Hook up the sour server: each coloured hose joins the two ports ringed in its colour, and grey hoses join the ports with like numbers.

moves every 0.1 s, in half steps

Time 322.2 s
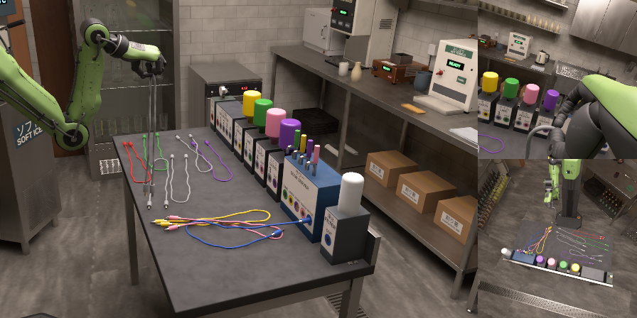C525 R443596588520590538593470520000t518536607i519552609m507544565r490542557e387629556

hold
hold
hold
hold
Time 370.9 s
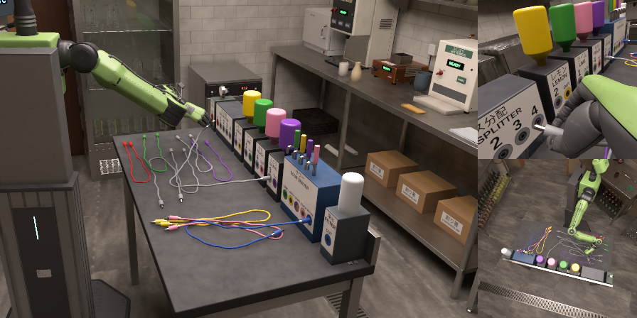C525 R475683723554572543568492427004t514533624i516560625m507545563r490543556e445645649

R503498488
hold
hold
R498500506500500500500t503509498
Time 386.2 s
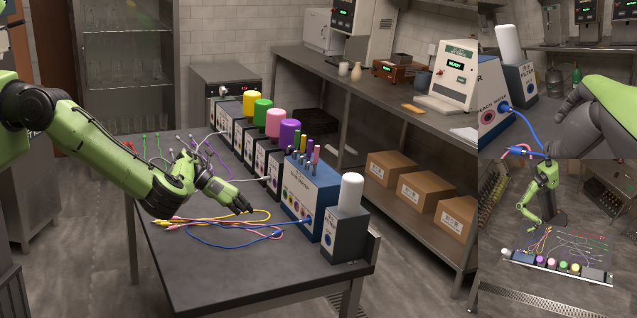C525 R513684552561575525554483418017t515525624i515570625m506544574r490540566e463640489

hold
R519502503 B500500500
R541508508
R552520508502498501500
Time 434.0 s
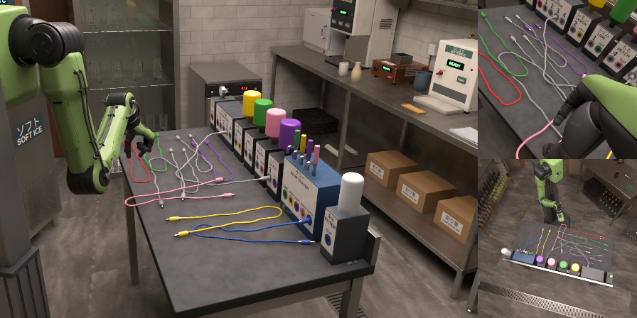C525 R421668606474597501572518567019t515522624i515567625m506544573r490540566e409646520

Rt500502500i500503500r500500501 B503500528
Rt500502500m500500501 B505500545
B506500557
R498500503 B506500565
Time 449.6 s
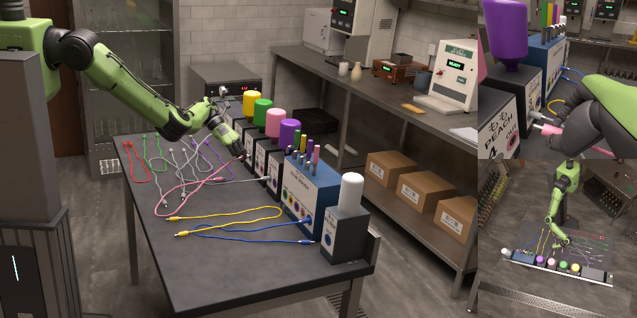C525 R511680638549587507537487408003t516534624i516560625m506545562r490543555e456633589

hold
hold
Rt502509497
R503506499499502502500i500492497
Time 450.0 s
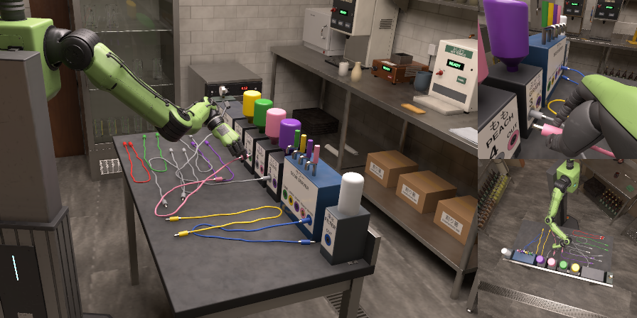C525 R511680638549587507537487408003t516534624i516560625m506545562r490543555e456633589

R511522502497506508500
R519538503498506511500
R523548505502504511500
R523548505503502509500t501509497i502490497
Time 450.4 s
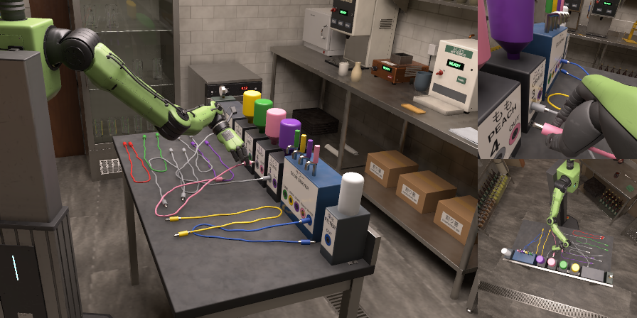C525 R514686638544589504534488407003t516535624i516560625m506545562r490543555e454634595

R518542505504500508500t501511496i502488496
R511532505505500503500t501514495i502486495
Rt501516495i502484494
Rt501513496i502486495
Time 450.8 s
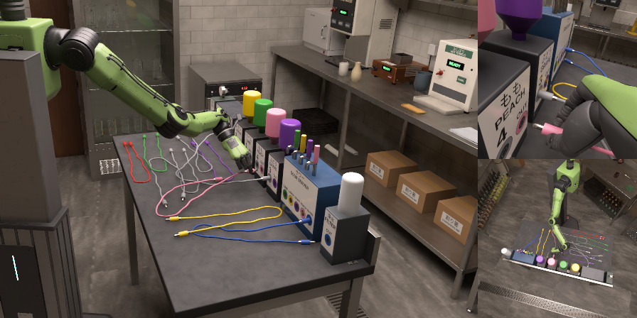C525 R517695639540591507534492406002t516535624i516560625m506545562r490543555e452635599

R500498500500500500500t501507498i501491497
hold
hold
R499498502t501508498
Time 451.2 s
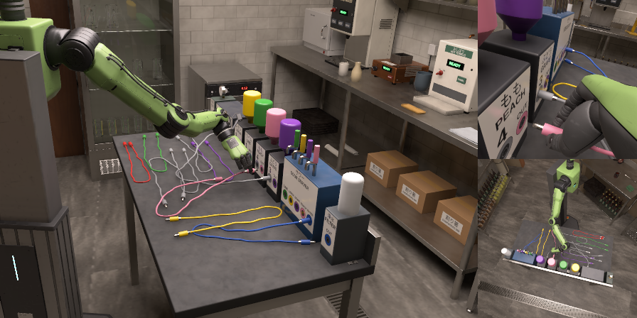C525 R517695639540591507534492406003t516534624i516560625m506545562r490543555e452634599

R499498504
R509500508502500501500
R516500508503500502500
R517500507
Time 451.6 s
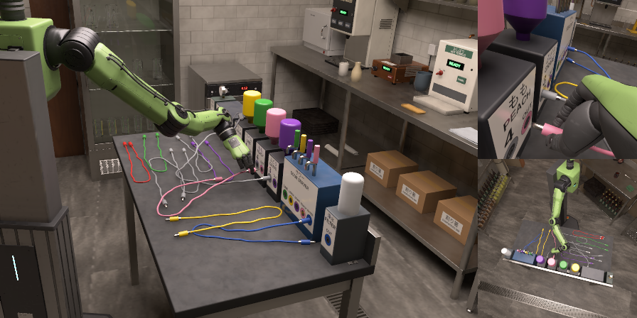C525 R519695640539592508534494406003t516534624i516560625m506545562r490543555e452634601

R516498506503500499500
R514498504503500499500
R511498505
R505500503502500501500
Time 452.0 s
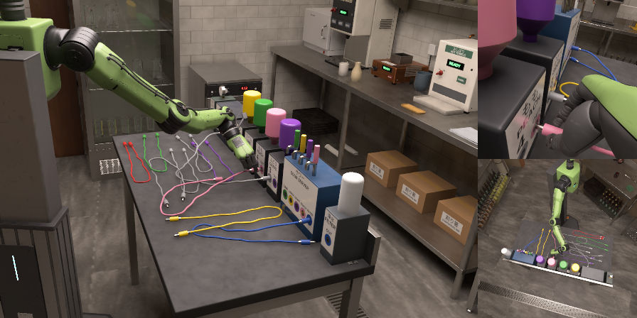C525 R522695641539592510534496406003t516534624i516560625m506545562r490543555e453632603

Rt501510497i501490497
Rt502512496i502488496
Rt502514495i502486495
R502500501t502518494i503481493
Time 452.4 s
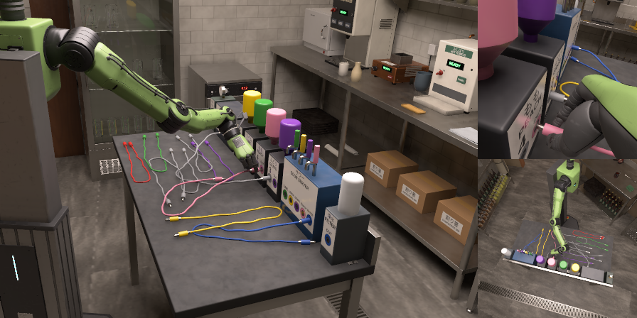C525 R522695641539592510534496406002t515535624i516560625m506545562r490543555e453632603

R503500502t503524490i504475489
R507500504500498500500t504525489i505474488
R508500506503496499500i504473487
R511500509503496499500
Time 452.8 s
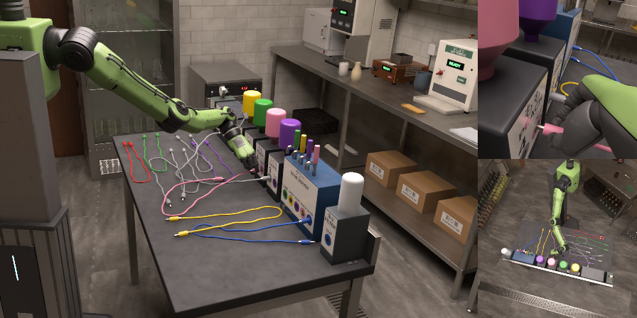C525 R523695641538592511535497406001t515537623i517560625m506545562r490543555e453632603

R512500508
R512500508503498499500
R510502507
R511500509503498499500
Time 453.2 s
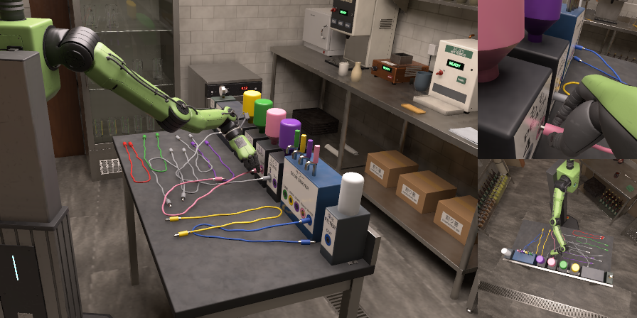C525 R524695642538592512535497406001t514537623i517560625m506545562r490543555e453631604

hold
hold
hold
R504500505t504512496i502486495
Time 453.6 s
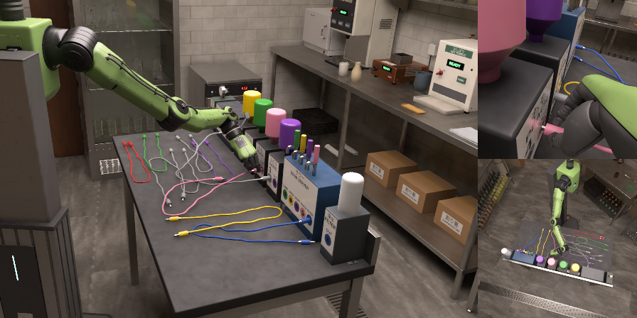C525 R524695642538592512535498407001t514537623i517561625m506545562r490543555e453631605

R499500504t501500500i500499500
R499500504500498500500t500498500i500501500
R497502501498496499500t500497500i500502500
R487502494501488491500t500496500i500502499
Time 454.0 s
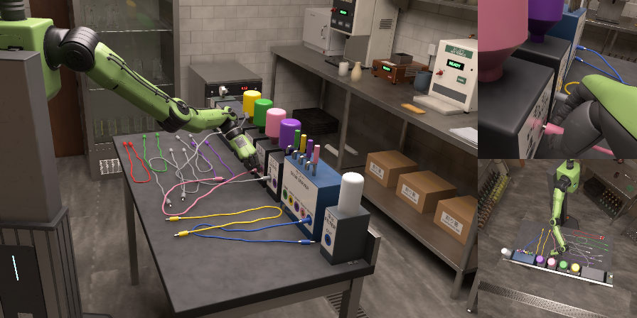C525 R524695642538592512536497407004t514536623i516564626m506545562r490543555e453632603

R477502487503478485500
R476504482507472483500i500501500
R478506483510472485500t500497500m500499502r500499502
R487504491506482492500i499500500m500499506r500499505
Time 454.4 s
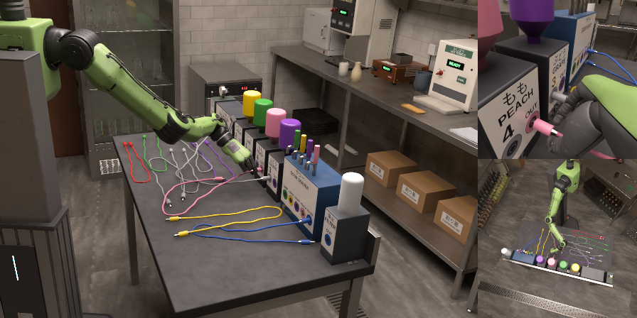C525 R519695640546586524553496415009t514532623i516566625m506545563r490543556e455635586

R496502499t501497501m500498507r500497506
Rt501498501m500499507r500498506
Rt501498501m500500505r500499505
Rm500501504r500500504
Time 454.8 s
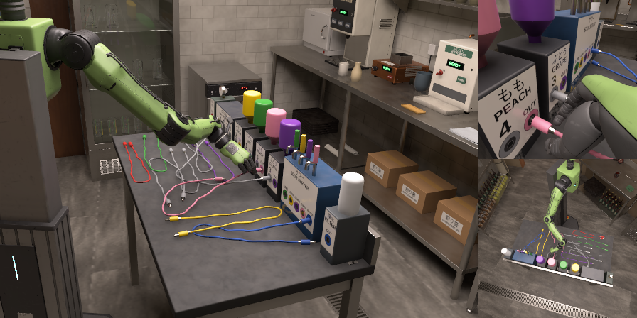C525 R519696640546585526555496417011t515528624i515566625m507543571r490540564e455635584

Rm500500502
R498500499m500500502
hold
hold
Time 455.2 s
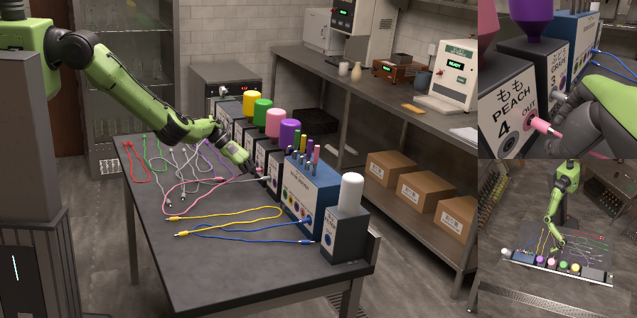C525 R519696639546585526555496417012t515528624i515566625m507543574r490540566e455635584

Rt500505500i500497500
Ri500496500
Rt500505500
Rt500505500i500496500
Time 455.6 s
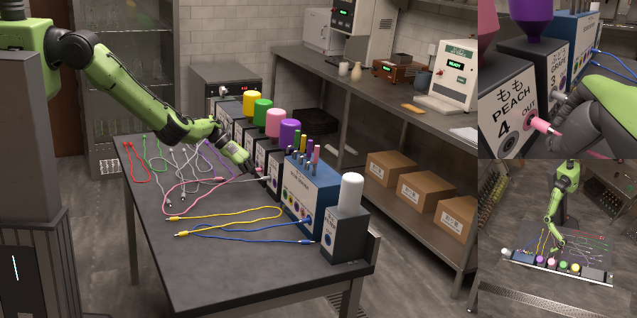C525 R519696639546585526555496417005t515532625i515562625m507543574r490540566e455635584

Rt500505500i500496500
Rt500505500i500496500
Rt500505500i501496500
Rt500505500i501496500
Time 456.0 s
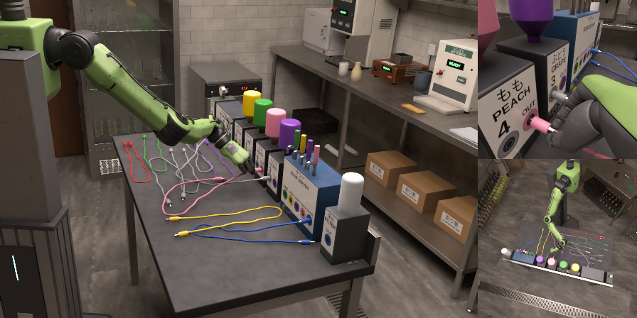C525 R519696639546585526555496417000t515537625i516559625m507543574r490540566e455635584

Rt501506498i501494498
Rt502518494i503483494m500500497r500501498
Rt503527488i505474488r500500497
Rt504530486i505471486m500500497r500500497
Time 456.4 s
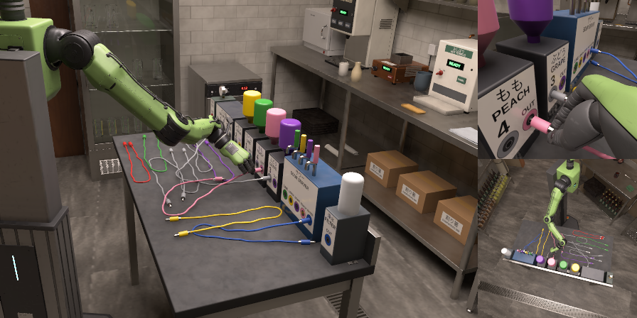C525 R519696639546585526555496417000t515539625i516558626m507543572r490541564e455635584

Rt504532484i506468484m500500497r500500497
Rm500500497r500500497
R502500501m500500497r500500497
R503500502m500500497r500501497
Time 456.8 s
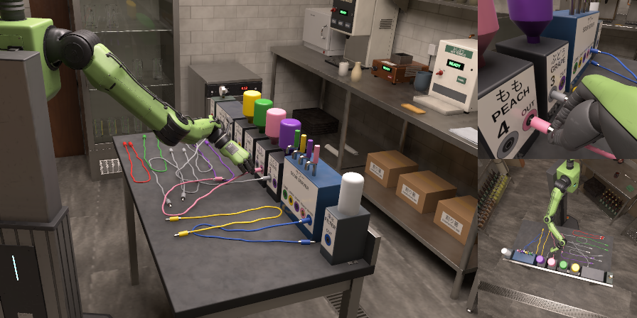C525 R519695639546585526555496417000t514539625i516557626m507543569r490540560e455635584

R505500503m500500497r500501497
R510498507m500500497
R515496510m500500497r500501498
R522496514503498499500
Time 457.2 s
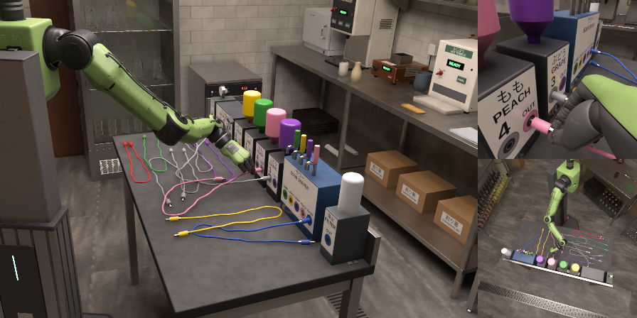C525 R519695639546585525555496416000t514539625i516557626m507544565r490542557e455635585

R527496518m500501498r500501499
R528496516r500501499
R525496509m500501499
R524494511
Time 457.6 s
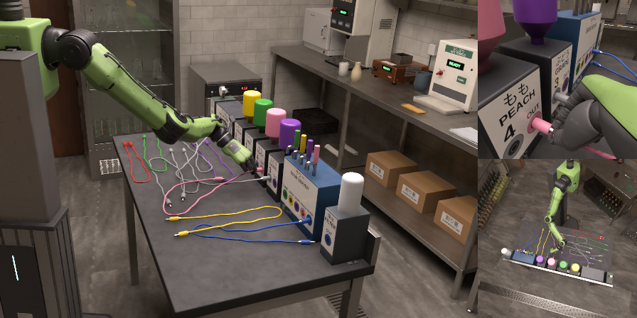C525 R520695640545585526555496416000t514539625i516557626m507545563r490543556e455634586

hold
hold
R517498507t504528486i505472486m500500501r500500501
R509502504t502512494i502487494m500498503r500498504
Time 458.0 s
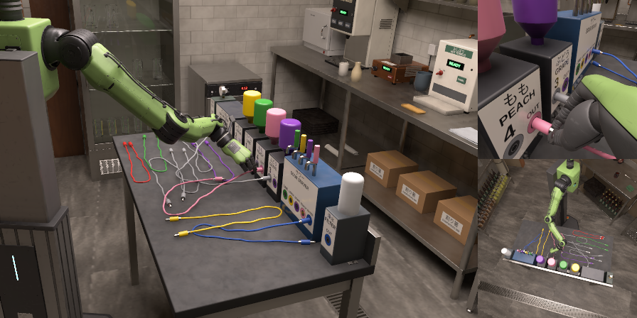C525 R520695640545585526555496416000t514539625i516557626m507545563r490543556e455634586

R504502501t501492499i500505499m499500506r500497507
R498500499500500500500t500486500i499512500m499499506r500499506
R492498497498500499500t501485500i499514500r500499506
R486492496t500490501m500500502
